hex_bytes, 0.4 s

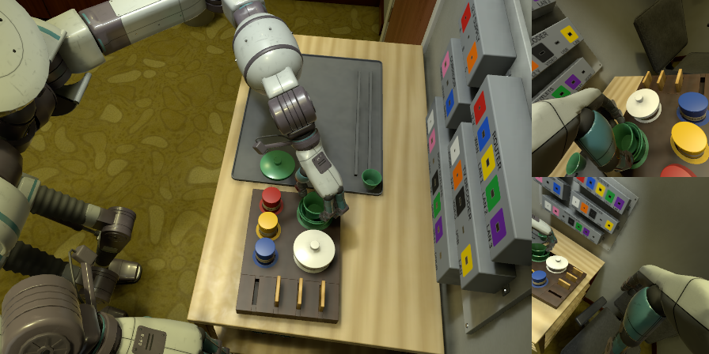R -134 740 147, 0 100 0, 99 0 -12, 119, tips 21 -14 152, 30 130 154, 6 130 155. L 115 960 544, -1 100 1, -70 -2 71, 56, tips 22 -17 153, 33 -93 154, 9 -95 155. Base. Camera 1060, 0 84 54, 100 1 0

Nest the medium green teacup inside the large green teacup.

8008008008008008000008008008008008008008008008007FC800875800800800A6C7EB8037FE80080080080080C801800800800
